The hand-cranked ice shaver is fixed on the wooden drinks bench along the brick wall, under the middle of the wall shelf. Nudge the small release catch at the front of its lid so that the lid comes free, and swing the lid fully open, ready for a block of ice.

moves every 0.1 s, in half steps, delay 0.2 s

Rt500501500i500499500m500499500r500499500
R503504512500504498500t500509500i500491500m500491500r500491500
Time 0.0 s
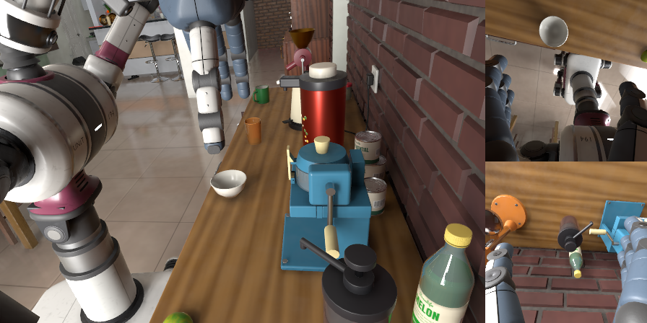C529 R487529334500600500503500600126t500425645i523574647m500574647r477574647e415495311 L467539456500600500497500400126t500576645i523426647m500426647r477426647e424495521

R508510531500508494500t500512500i500488500m500488500r500488500
R514516555501514490500t500511500i500489500m500489500r500489500
R521524578503520488500t500509499i500490499m500490499r500490499
R526530590503524486500t500507499i500489499m500489499r500489499
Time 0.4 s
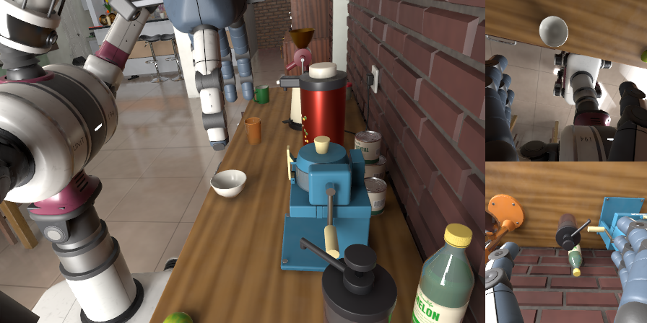C529 R488530337502600500506500600116t500432646i523566647m500566647r477566647e415495312 L467539456500600500497500400126t500576645i523426647m500426647r477426647e424495521

R528532592503524484500t500506500i500489500m500489500r500489500
R528532592503524484500t500506500i500488500m500488500r500488500e516488535
R528532592503524484500t500507500i500487500m500487500r500487500
R528536590503524482500t500508500i500488500m500488500r500488500
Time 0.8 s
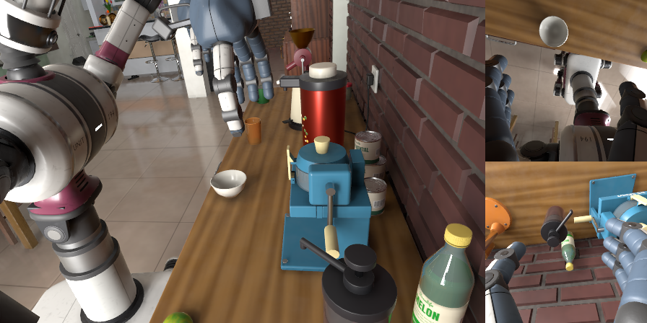C529 R494537357513599500524497597093t500441645i523552647m500552647r477552647e417491318 L467539456500600500497500400126t500576645i523426647m500426647r477426647e424495521

R530538590503524482500t500509500i500488500m500488500r500488500
R530538588503524484500t500510500i500488500m500488500r500488500
R532540586503524484500t500510500i500489500m500489500r500489500
R534544585503524482500t500511500i500495500m500495500r500495500e525496570
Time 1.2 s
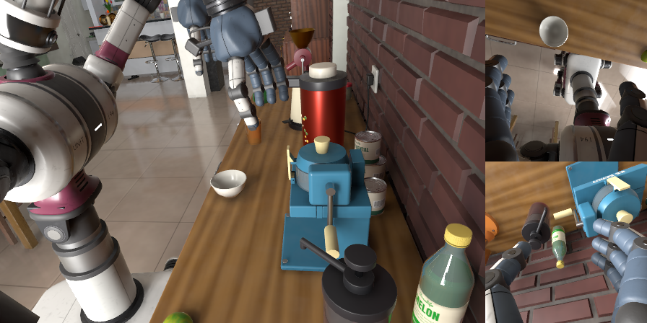C529 R500543374523597498538493592074t500448645i523539647m500539647r477539647e421488329 L467539456500600500497500400126t500576645i523426647m500426647r477426647e424495521

R534546585503524482500t500510500i500496500m500496500r500496500e527502574
R536550583503524484500t500511500e528506580
R539552577503524484500t500512500e528510586
R539556569503524484500t500504499i500497500m500497500r500497500e526516584
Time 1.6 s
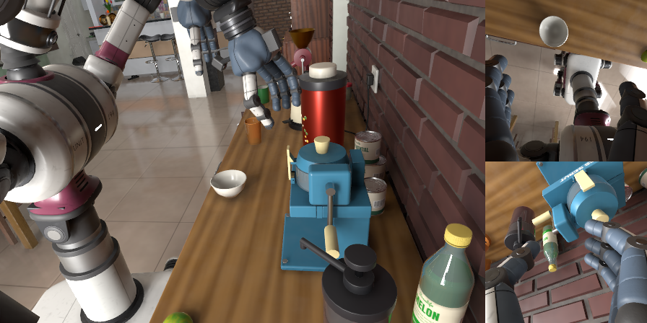C529 R508553394535594494555485582052t500460645i523530647m500530647r477530647e427487345 L467539456500600500497500400126t500576645i523426647m500426647r477426647e424495521

R540558559503522484500t500511497i500493498m500493498r500493498e525522578
R539556543503520486500t500503499i500499500m500499500r500499500e523524566
R534552528501516488500t500510498i500496499m500496499r500496499e520524554
R527544516501512490500t500500501i500503501m500503501r500503501e515520539
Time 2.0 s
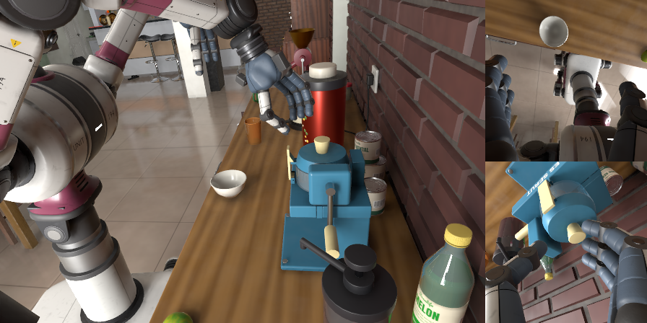C529 R516565408543590489566477572038t500469644i523525646m500525646r477525646e433490363 L467539456500600500497500400126t500576645i523426647m500426647r477426647e424495521

R520534507501510492500t500499501e510516527
R514520503500506494500
hold
hold
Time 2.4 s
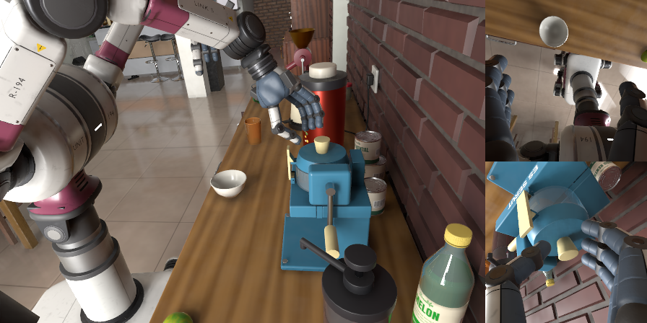C529 R522574411547587485571473565037t500472644i523527646m500527646r477527646e436495372 L467539456500600500497500400126t500576645i523426647m500426647r477426647e424495521

hold
R500502500
R500512498502500504500
R498522498503500508500
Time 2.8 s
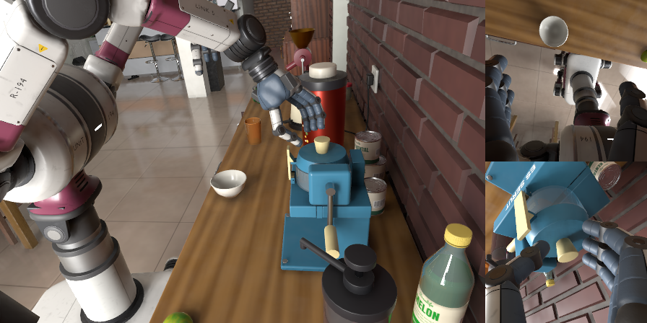C529 R522574411548587485571472565039t500471645i523527647m500527647r477527647e436495373 L467539456500600500497500400126t500576645i523426647m500426647r477426647e424495521

R492522499503500508500
R488516501503502508500
R484512501505506508500
R482512501507512509500
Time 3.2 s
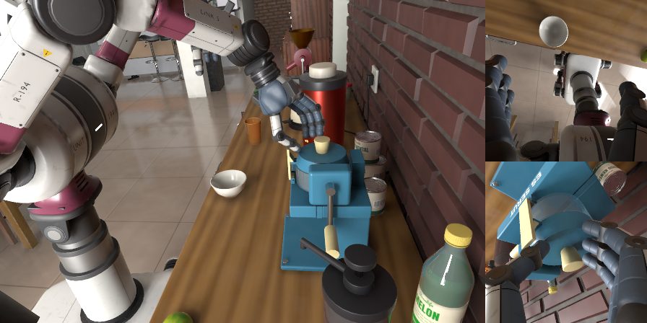C529 R521578411543589487572475564039t500471645i523527647m500527647r477527647e438497371 L467539456500600500497500400126t500576645i523426647m500426647r477426647e424495521

R484512499512520507500t500498500
R488508497514524505500
R494506494514526503500
R501504490510526499500t500497501
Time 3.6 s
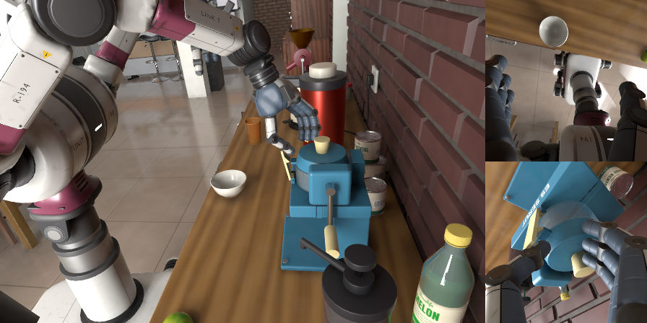C529 R518579411538592488578475557037t500472644i523527647m500527647r477527647e439497370 L467539456500600500497500400126t500576645i523426647m500426647r477426647e424495521

R503502488506520498500t500496501
R507498484504516498500
R513492487508524497500t500496501
R515488491513534493500
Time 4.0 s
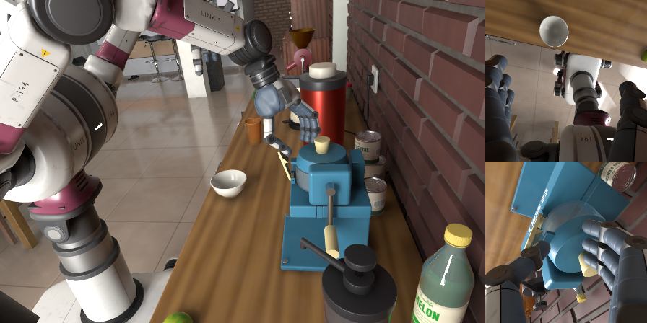C529 R517580410535593489587472542038t500471645i523527647m500527647r477529647e439497370 L467539457500600500497500400126t500576645i523426647m500426647r477426647e424495521

R517486493513540491500t500496501
R517488493513542489500e495498518
R517488491511542487500e495498518
R517486489511538487500e493496520
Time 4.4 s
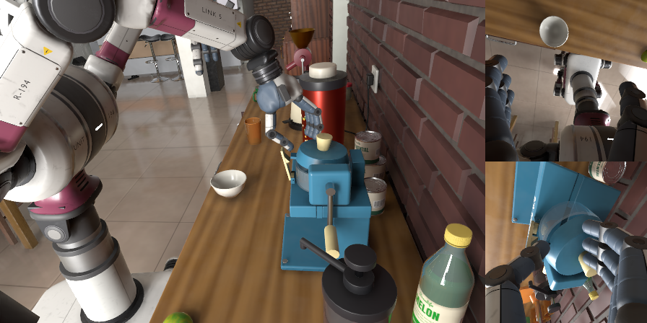C529 R520578412537593490592466522039t500471645i523527647m500527647r477528647e438497372 L467539457500600500497500400126t500576645i523426647m500426647r477426647e424495521

R517484487509530489500t500499500
R517484485507522490500t500501499r500503500
Rt500502499r500508501
R511498491500506498500r500513503
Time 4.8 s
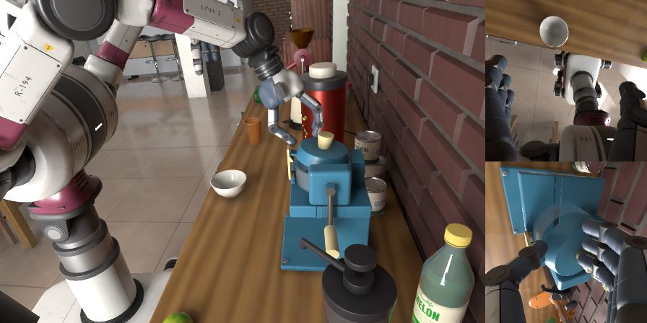C529 R522575413541590488591459499041t500468646i523527647m500527647r477520645e437497376 L467539457500600500497500400126t500576645i523426647m500426647r477426647e424495521

Rt500501500r500517504
Rr500519504
Rr500522505
Rr500524505e511506481
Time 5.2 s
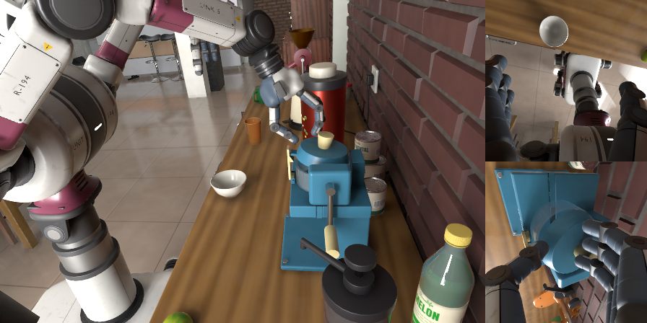C529 R523574413542590487590458496040t500470645i523527647m500527647r477517643e436497377 L467539456500600500497500400126t500576645i523426647m500426647r477426647e424495521

Rr500526505e520512465
Rr500527504e525516458
R506506494500498496500t500496500i500505500m500505500r500533503e522514465
R494524506497494486500t500493500i500508500m500508500r500539501e501498482
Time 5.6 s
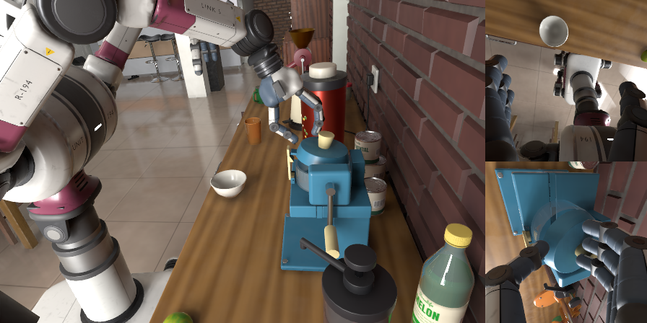C529 R522574413542590487590457495039t500470645i523527647m500527647r477519645e438498374 L467539456500600500497500400126t500576645i523426647m500426647r477426647e424495521

R485540515494488474500t500493500r500541501e481482509
R497536512494482468500r500537499e470476528
R512520499496482468500r500524497
R517504491498484470500r500494500
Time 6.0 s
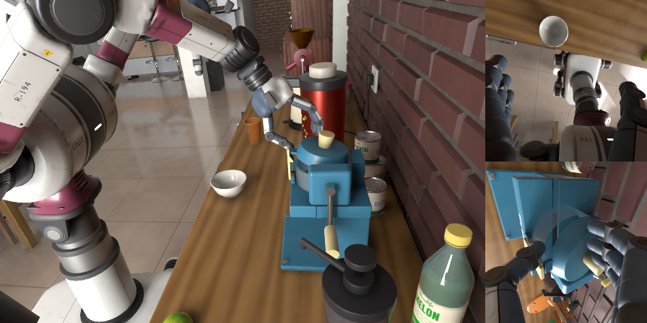C529 R520579415554583487584446502051t500465645i523534647m500534647r477548647e438497372 L467539456500600500497500400126t500576645i523426647m500426647r477426647e424495521

R519488491500484474500r500479501e477482514
R512472495499484480500r500476501e485482487
R511460493501484484500r500483500e484480475
R511448491503484490500e482478465
